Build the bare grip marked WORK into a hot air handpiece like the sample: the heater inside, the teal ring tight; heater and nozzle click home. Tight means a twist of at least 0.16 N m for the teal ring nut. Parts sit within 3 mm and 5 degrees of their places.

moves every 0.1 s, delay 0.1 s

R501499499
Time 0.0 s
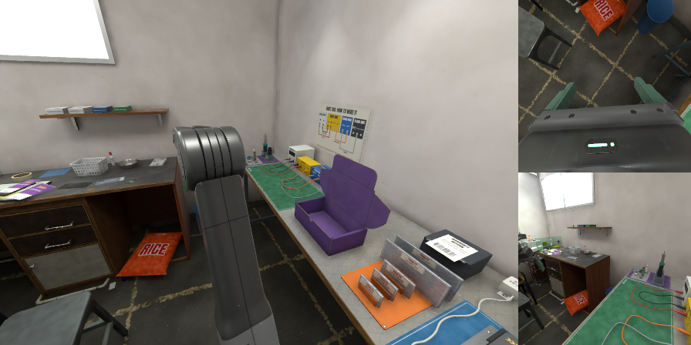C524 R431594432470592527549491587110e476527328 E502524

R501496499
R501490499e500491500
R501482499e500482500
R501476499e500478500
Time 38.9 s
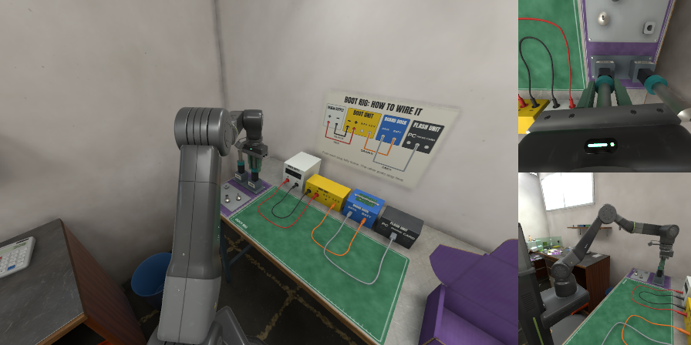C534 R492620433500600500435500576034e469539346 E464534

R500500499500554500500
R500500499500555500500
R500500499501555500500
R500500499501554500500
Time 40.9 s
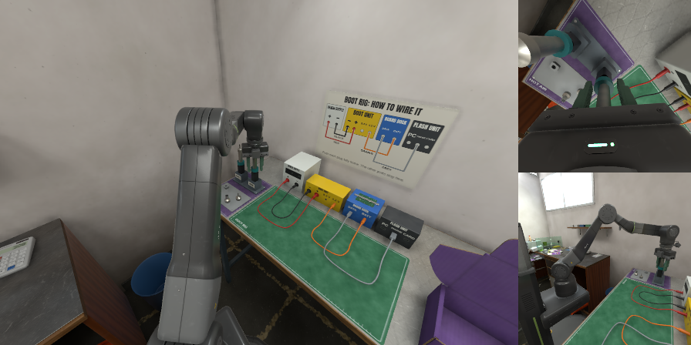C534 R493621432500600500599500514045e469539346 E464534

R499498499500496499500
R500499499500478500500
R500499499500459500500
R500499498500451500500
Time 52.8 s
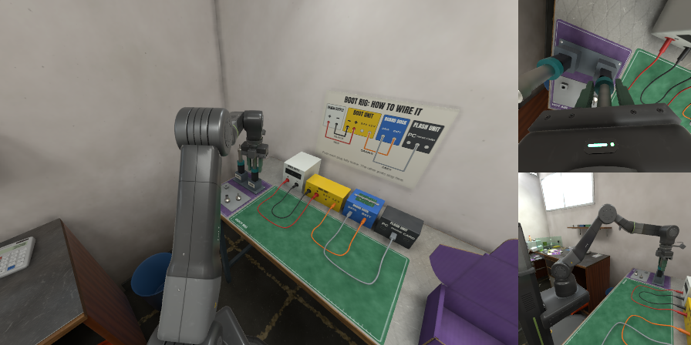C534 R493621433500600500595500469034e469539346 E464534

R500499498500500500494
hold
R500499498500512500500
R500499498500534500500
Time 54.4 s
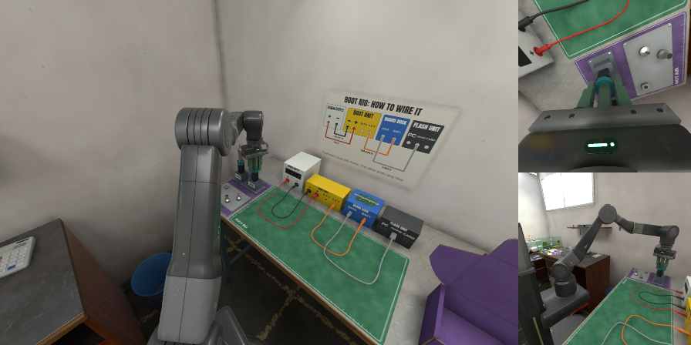C534 R493621432500600499408500461034e469539346 E464534

R500499500501554499500
R500499500501555499500
R500500500501555500500
R501500500501555500500
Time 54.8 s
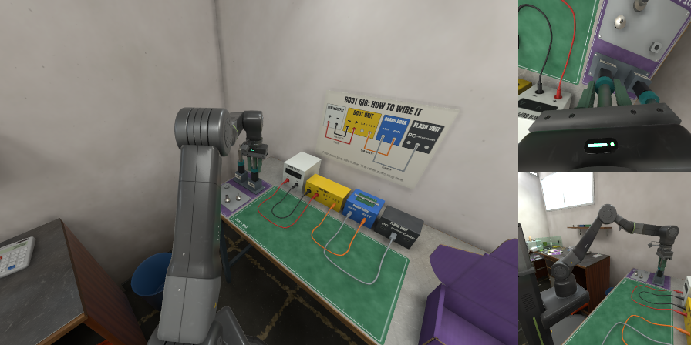C534 R492621432500600500414500550034e469539346 E464534

R501499500501555500500
R501499499501554500500
R501499499500554499500
R501500499500555499500
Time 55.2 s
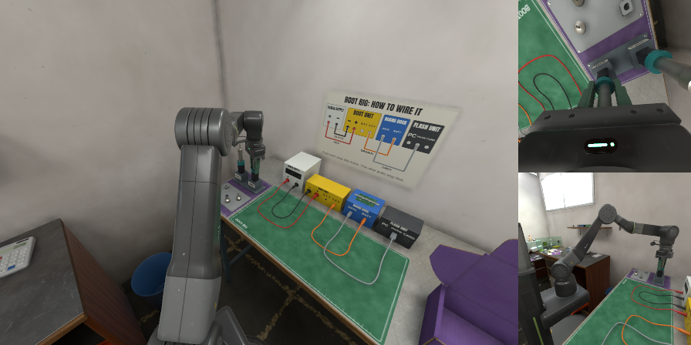C534 R492622432500600500469500595034e469539346 E464534

R500500499501555499500
R500500499501555500500
R501499499500555500500
R501499499500554500500
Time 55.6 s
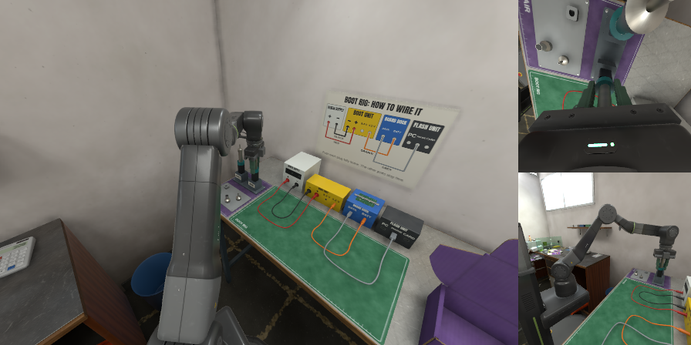C534 R492622433500600500549500587034e469539346 E464534

R501499499500554499500
R500499499500555499500
R500499498501543499500
R500499498501520499500
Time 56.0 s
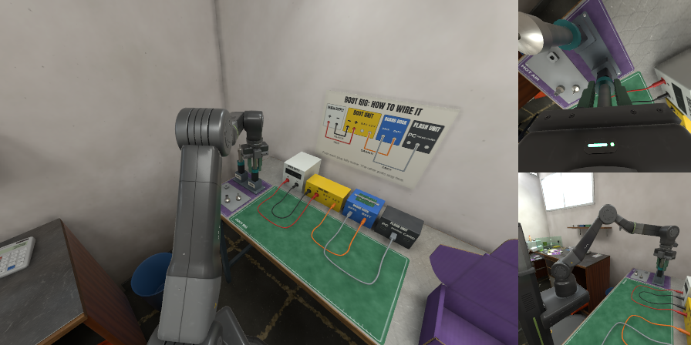C534 R492622433500600500597500525034e469539346 E464534

R500499499500505500500
hold
hold
hold
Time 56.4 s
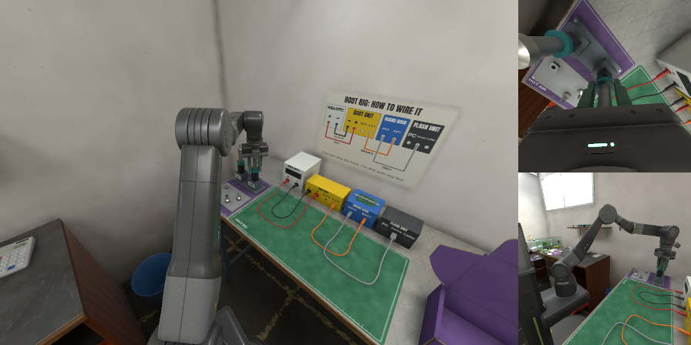C534 R492622433500600500599500515034e469539346 E464534

R500499498501500500511
hold
hold
hold
R500499499
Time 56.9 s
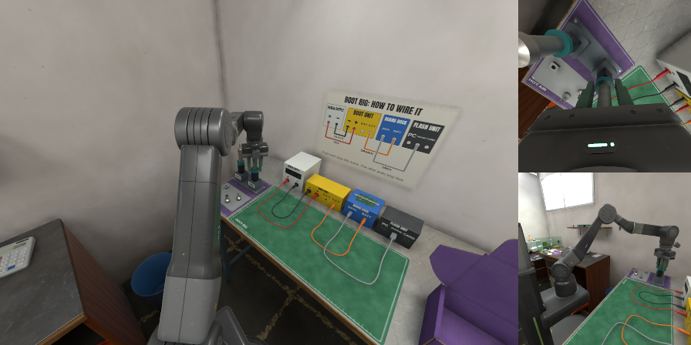C534 R492622432500600500599500515045e469539346 E464534

hold
R500499499500488500500
R500499499500466499500
R500499499500452499500
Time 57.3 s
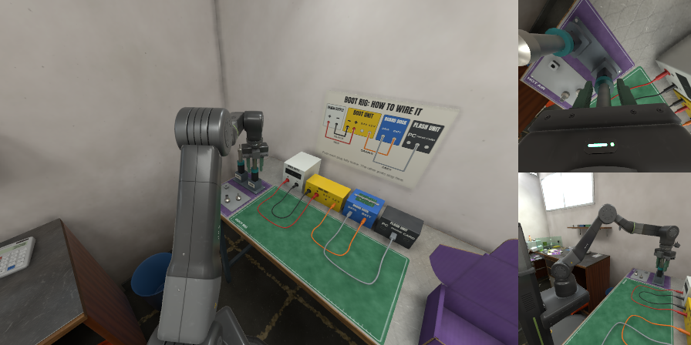C534 R493622433500600500596500529045e469539346 E464534

R499499498500447500500
R500499498500447500500
R500499499500447500500
R500499499500447500500
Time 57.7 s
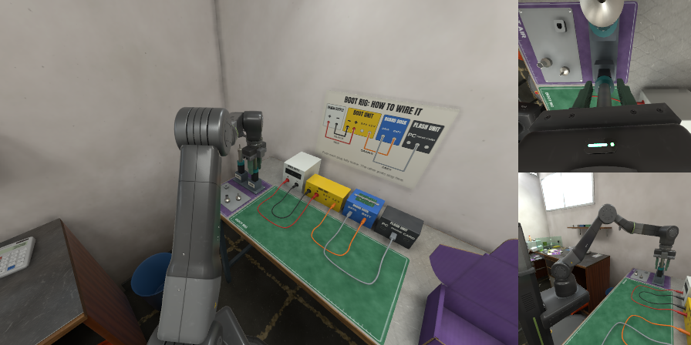C534 R493622432500600500546500589045e469539346 E464534

R500499499500447500500
R500499498500447500500
R499499498500447500500
R499499499500447500500
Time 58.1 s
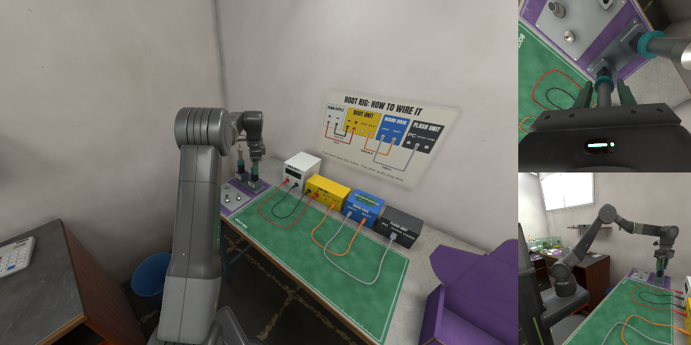C534 R493622432500600500478500597045e469539346 E464534

R500499499500447500500
R500499499500447500500
R500499498500446500500
R500499499500446500500
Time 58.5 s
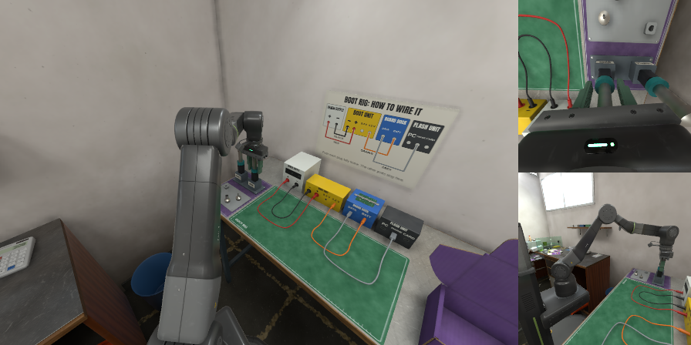C534 R492622433500600500409500542045e469539346 E464534

R500499499500447500500
R500499499500447500500
R500499498500447500500
R500499498500459500500
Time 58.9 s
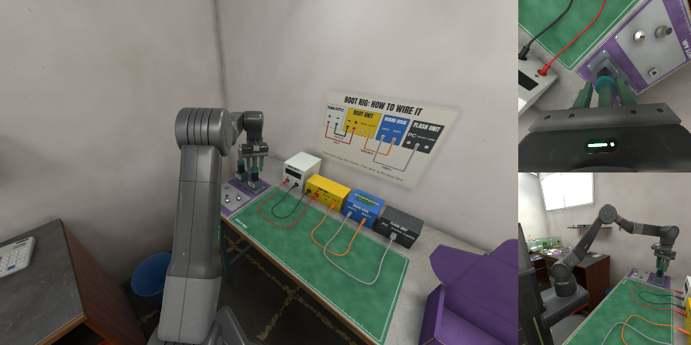C534 R493622433500600500404500473045e469539346 E464534

R499499499500481499500
hold
R500499499501500500500
R501498498501500500494
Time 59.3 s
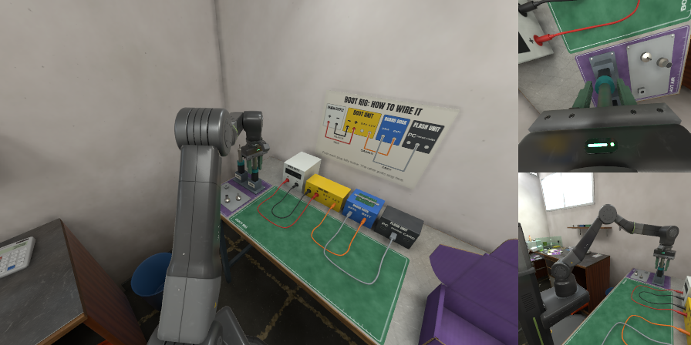C534 R492622433501600500420500439045e469539346 E464534

R500498498500500500500
hold
hold
R500499499500500500494
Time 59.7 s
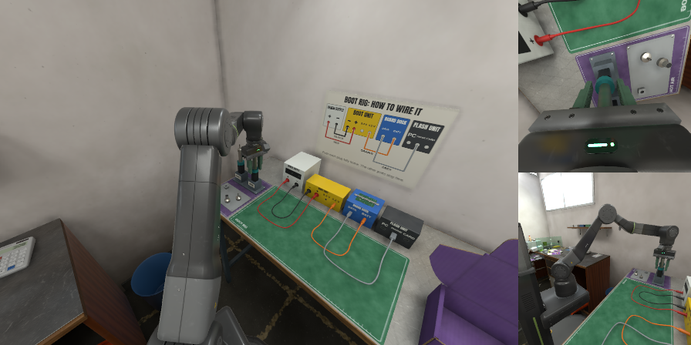C534 R492622432500600500421500439039e469539346 E464534

hold
R500499499500500500494
hold
R500499499501512500500
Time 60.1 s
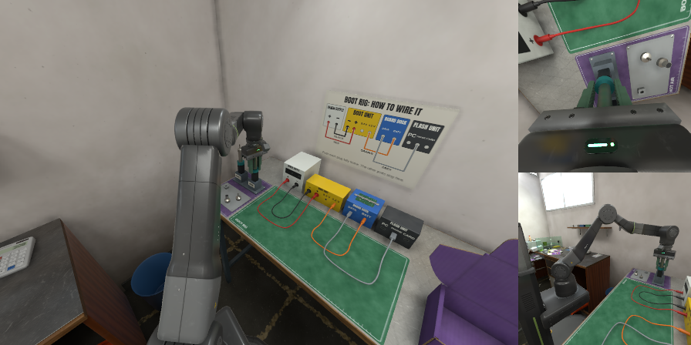C534 R492622432500600500421500439034e469539346 E464534

R500499499501534500500
R500499499500549500500
R500499499500554500500
R500499499501554500500
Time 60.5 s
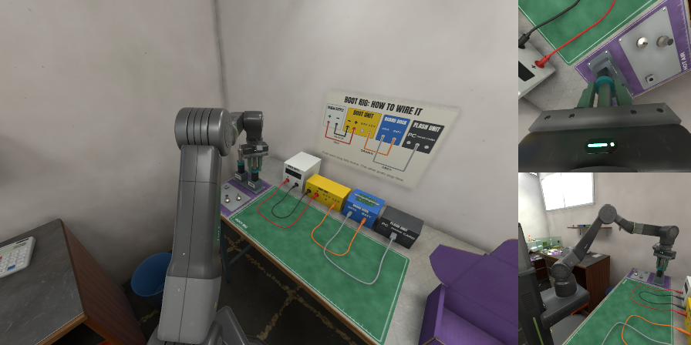C534 R492622432500600500402500479034e469539346 E464534

R500499499501554500500
R500499499500554500500
R500499499500554500500
R500499499500554500500
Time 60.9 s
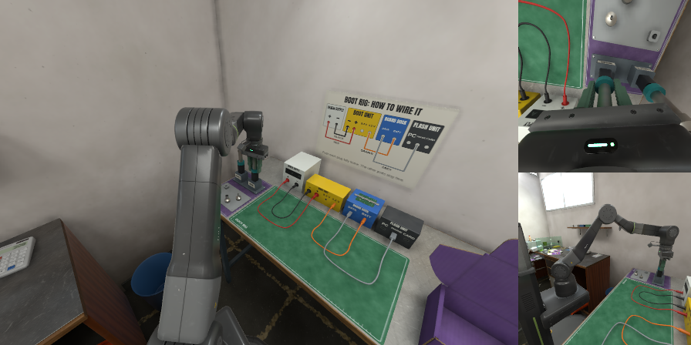C534 R492622432500600500418500557034e469539346 E464534

R500499499500554500500
R500499499501554500500
R500499499501554499500
R500499499500554500500
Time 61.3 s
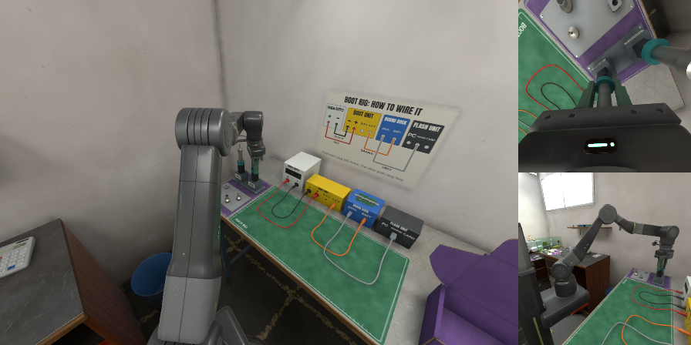C534 R492622432500600500486500599034e469539346 E464534

R500499499500554500500
R500499499501548500500
R500499499501537499500
R500499499500530500500
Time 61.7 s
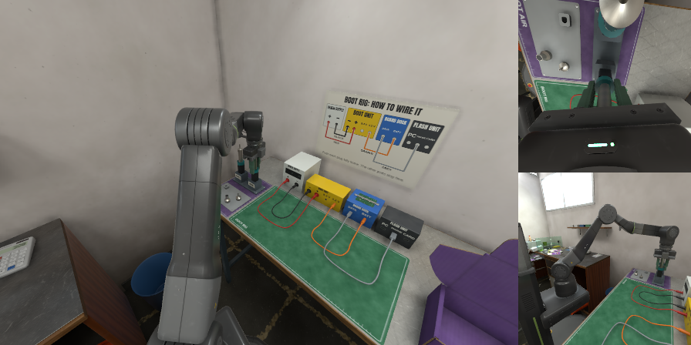C534 R492622432500600500560500580034e469539346 E464534

R500499499500528500500
R500499499500522500500
R500499499500511500500
hold
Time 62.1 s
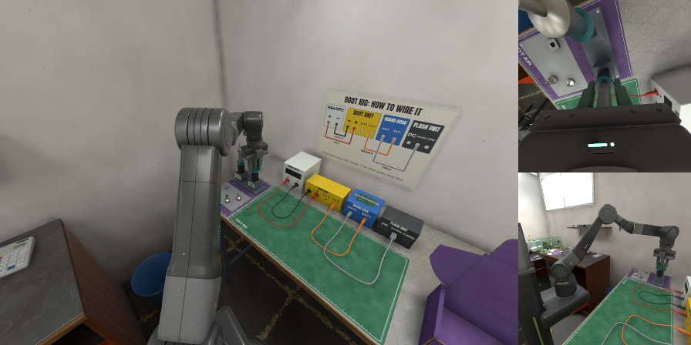C534 R492622432500600500587500550034e469539346 E464534

hold
R500499499501501499521
hold
R501499499500501500500
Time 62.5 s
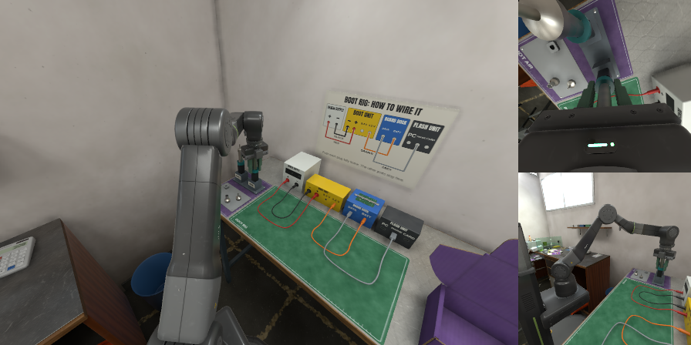C534 R492622432500600500587500549034e469539346 E464534

hold
hold
hold
R502489494
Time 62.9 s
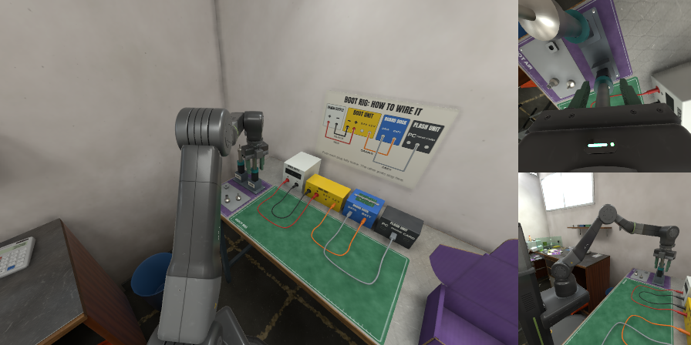C534 R493622432500600500588500548055e469539346 E464534

R505479489501500500494
R508476483506501503500
R508481480511502505500
R503491478514502506494
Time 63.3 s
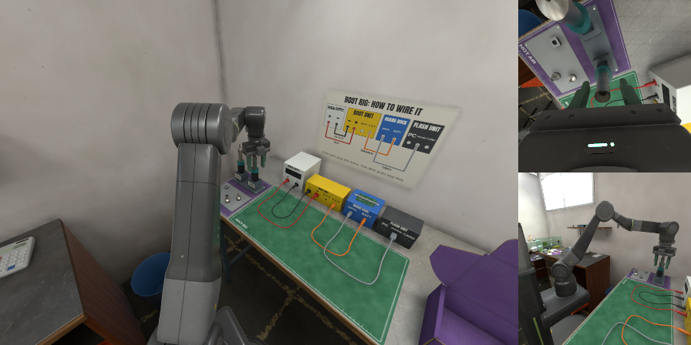C534 R495616428498600504588500548050e470534340 E464534

R495503480515502507500
R487513482515502508500
R482519482516502508500
R480522482516502508500
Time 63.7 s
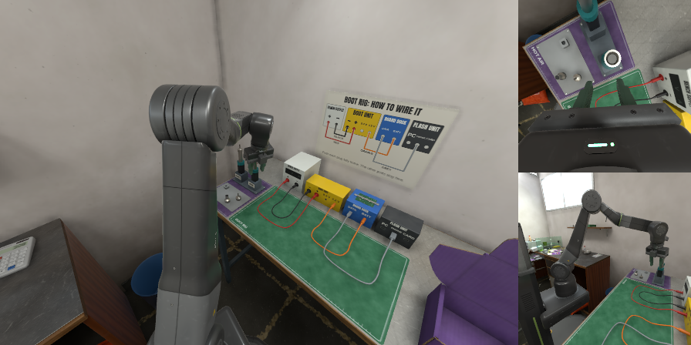C534 R493616420488596526589499545044e471524325 E464534

R480522482515502507500
R480522483515502507500
R480522483516502508500
R482522483515502508500
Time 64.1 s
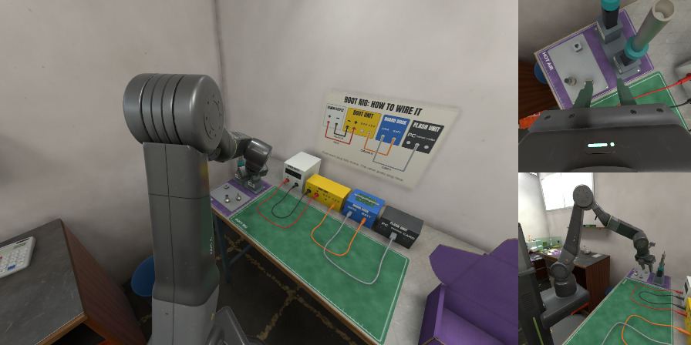C534 R484626413479585548591499542044e470520315 E464534

R484519484514502507500
R487514487511502505500
R491509491507501504500
R494504495504500502500
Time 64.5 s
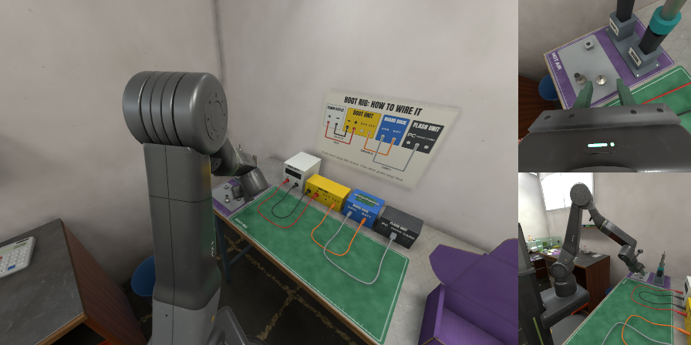C534 R477635406473571566592499538044e472519314 E464534

hold
hold
hold
hold
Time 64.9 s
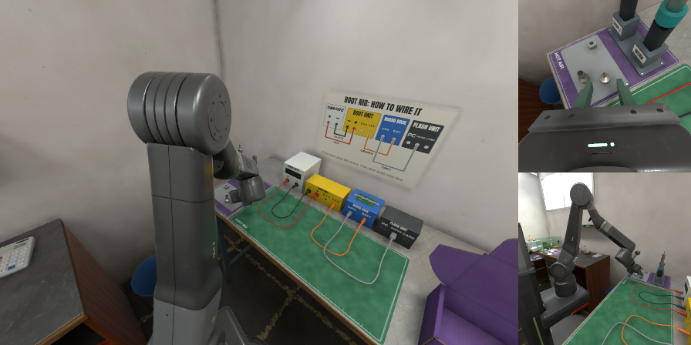C534 R476636406473569567592500538044e472520314 E464534

hold
R497506506
R494512512
R493515514
R494513513
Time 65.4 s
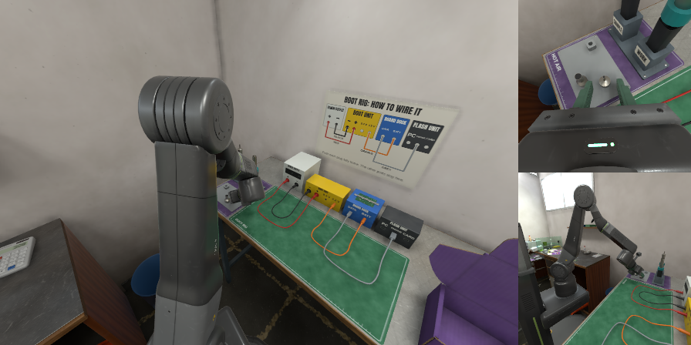C534 R475641410473569567592500538044e473522320 E464534

R495510510
R497507506
hold
hold
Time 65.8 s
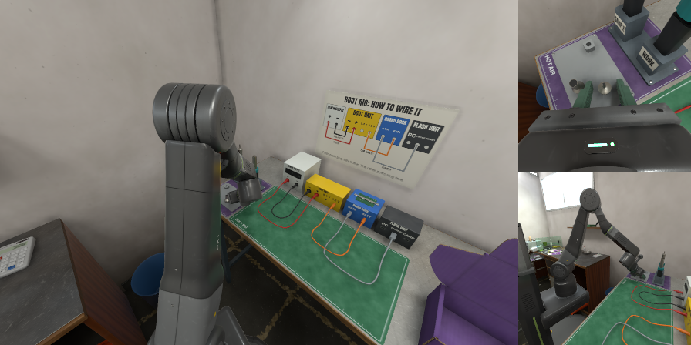C534 R473644413473569567592500538044e473524324 E464534

R499499499
hold
R500499499500500500460
R500499499500500500460
R500499499500500500460
hold
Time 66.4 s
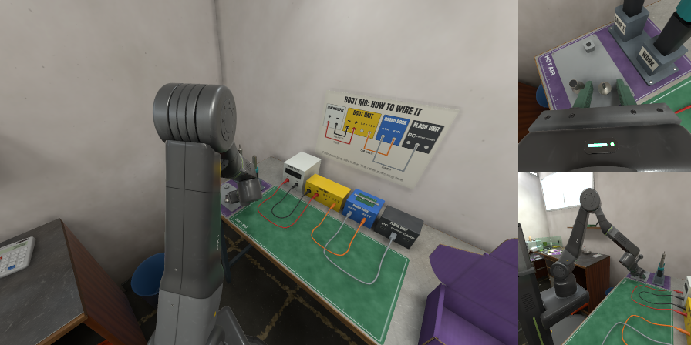C534 R473644413472569567592500538033e473524324 E464534

R499500499500500500476
hold
R500498500
R500489500
R502478501
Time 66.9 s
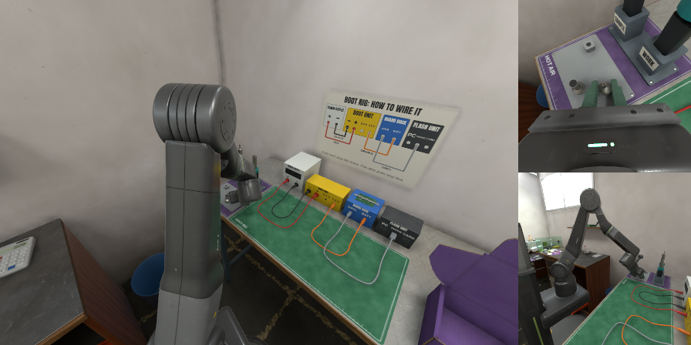C534 R473644413472569567592500538023e473524324 E464534

R508467504500502500500
R515460509500503500500
R519456511500503500500
R521454512500503500500
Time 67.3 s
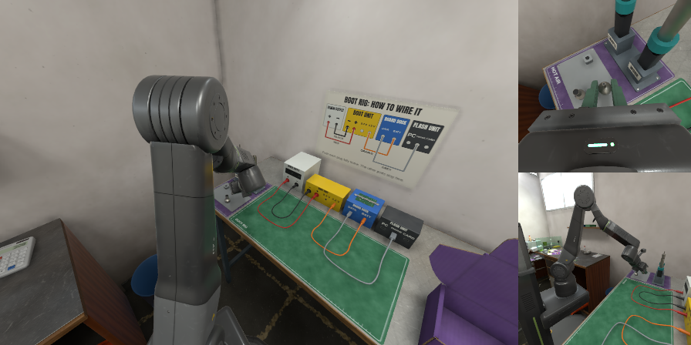C534 R477631416474569568593500536023e471520316 E464534

R521454513500503500500
R521454513500504500500
R520455512501504499500
R518458511501503499500
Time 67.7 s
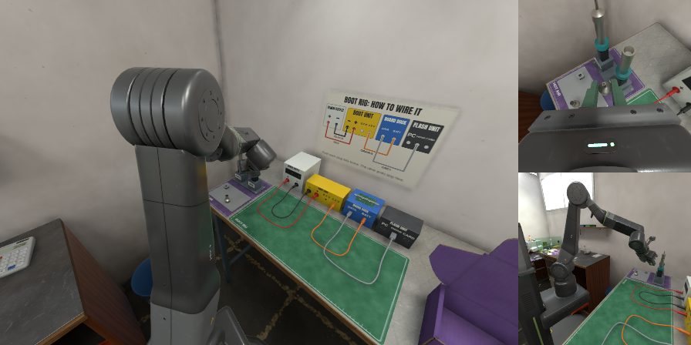C534 R486611422477569568595501532023e471518309 E464534

R514467509500502500500
R510477506
R505488502501501500500
hold
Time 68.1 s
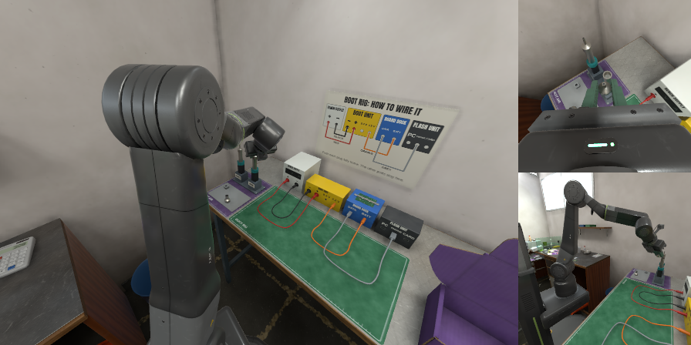C534 R493597426479569569596500529023e471517307 E464534

hold
hold
hold
hold
R496500511
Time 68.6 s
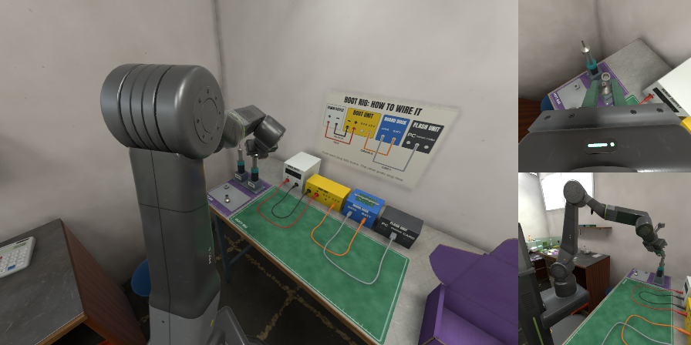C534 R493596426480569570596500528023e471517307 E464534

R494502522
R495506521
R497508513
R498508505
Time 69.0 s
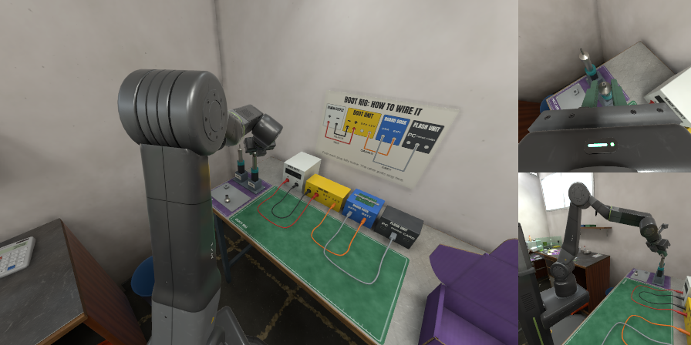C534 R492597433480569569596500528023e471519312 E464534

R499507500
R499505499
R500503499
R500502499
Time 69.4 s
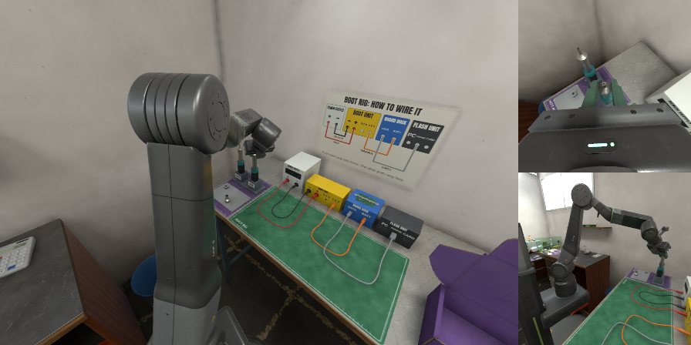C534 R492600435480569570596500528023e472520315 E464534

hold
hold
R499505499
R499508499
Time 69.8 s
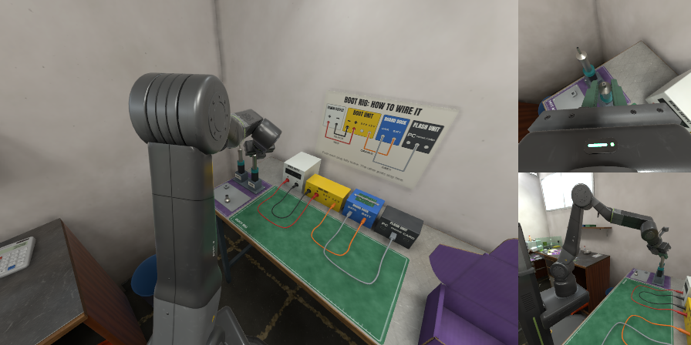C534 R492601435480568570596500528023e472520315 E464534

R499509499
R499510499
R499511500
R499509500
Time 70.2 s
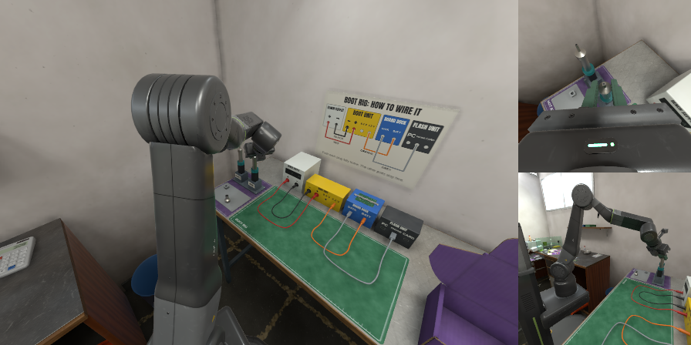C534 R492603435480568571596500528023e472520316 E464534

R499510499
hold
hold
R499504500
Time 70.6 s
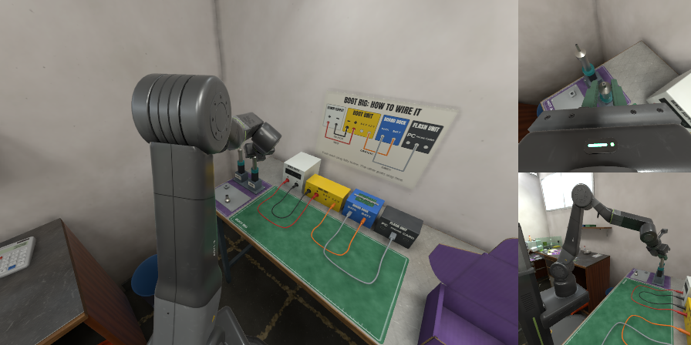C534 R492603435480567571596500528023e472520316 E464534

R499499500
R499496500
R499493499
hold
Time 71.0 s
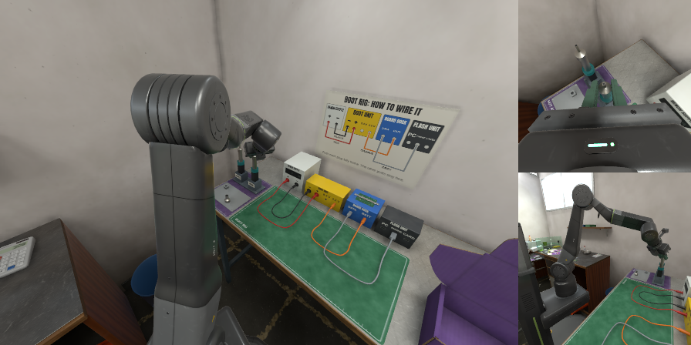C534 R492602435480569570596500528023e472520316 E464534

hold
R500498499
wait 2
R499501499
R499503499
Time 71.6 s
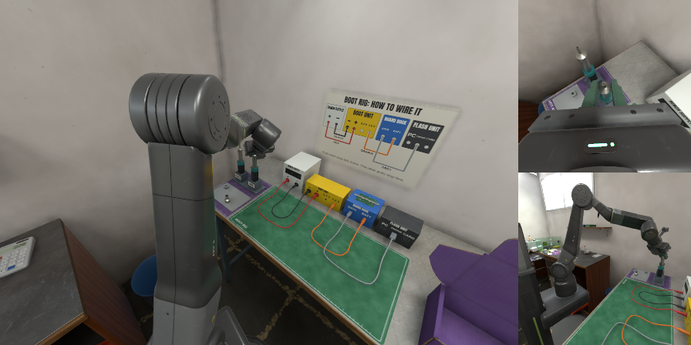C534 R492601435480569570596500528023e472520315 E464534

R500504499
R500502499500500500521
hold
R499500498
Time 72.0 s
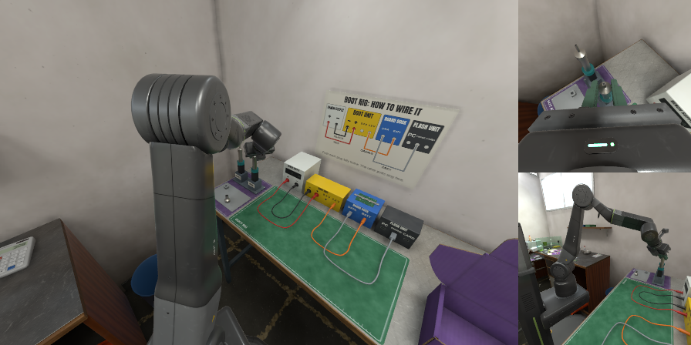C534 R492603435480569570596500528023e472520316 E464534

hold
hold
hold
R500498498500500500536
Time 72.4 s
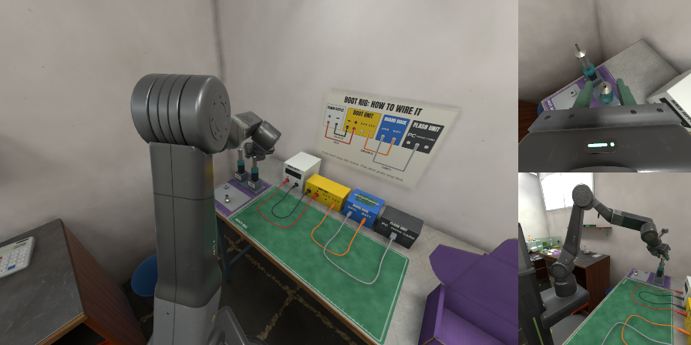C534 R492603435480569570596500528044e472520316 E464534

R502492492
R504485485
R506477476
R508471470
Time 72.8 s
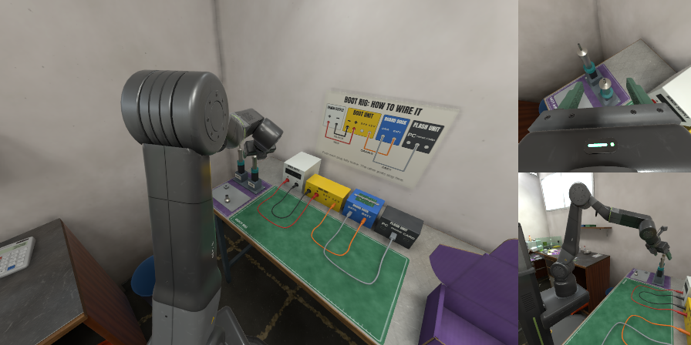C534 R493597429480569570596500528080e471518309 E464534

R509469469
R508473472
R506480479
R503486486
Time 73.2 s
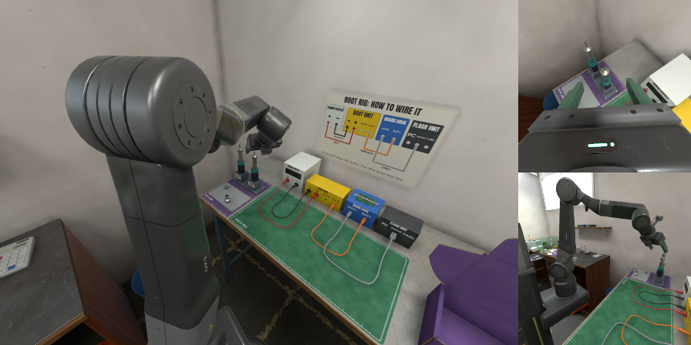C534 R497586418480569570596500528080e470515299 E464534

R501493493
hold
hold
R499499499
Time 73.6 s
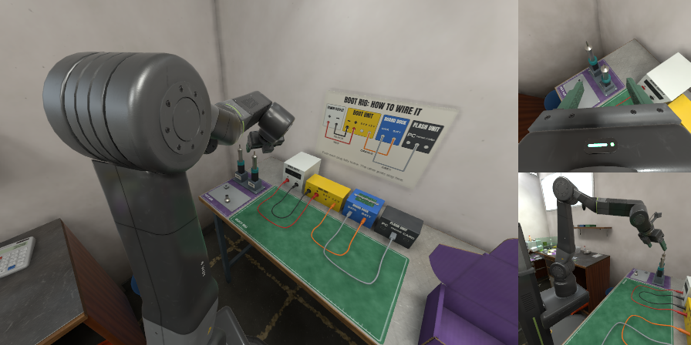C534 R497584416480569570596500528080e469514295 E464534

hold
hold
hold
hold
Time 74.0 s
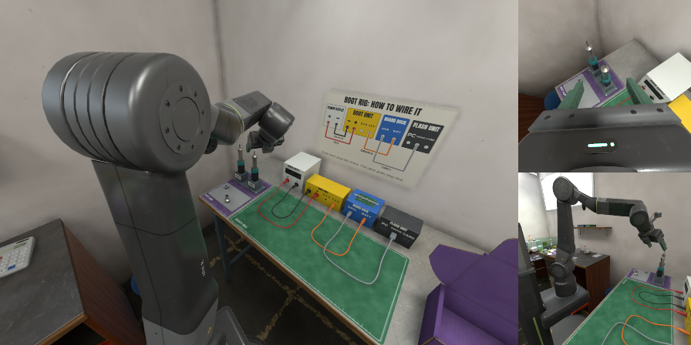C534 R497584416480569570596500528080e469514295 E464534

hold
hold
hold
hold
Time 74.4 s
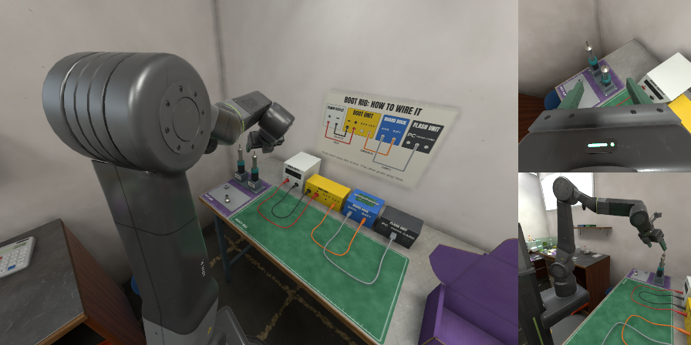C534 R497584416480569570596500528080e469514295 E464534

done
